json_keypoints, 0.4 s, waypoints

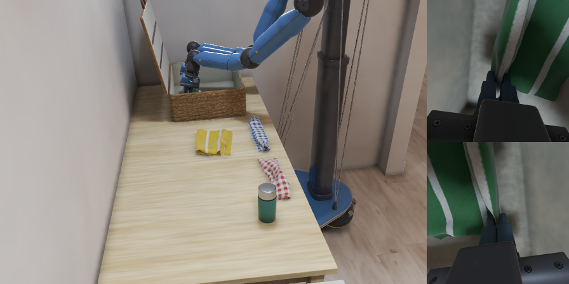R 583 -291 63, 27 0 -96, 96 -4 27, 6. L 586 -143 62, 27 0 -96, -96 0 -27, 11. Base. Camera 569 1752 926, -5 -86 -52, -99 9 -6
{"right": {"points": [551.1, -290.3, 178.4, 570.5, -290.2, 59.3, 595.7, -291.2, 66.2]}, "left": {"points": [553.7, -143.3, 177.6, 570.7, -143.1, 57.8, 600.5, -143.0, 66.1]}, "base": [0.0, 0.0, 0.000]}

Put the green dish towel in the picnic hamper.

{"right": {"points": [572.2, -290.3, 157.6, 589.6, -290.2, 38.2, 613.8, -291.2, 44.4]}, "left": {"points": [575.8, -143.0, 157.5, 591.5, -143.0, 37.7, 617.7, -142.9, 44.2]}, "base": [0.1, 0.2, 0.000]}
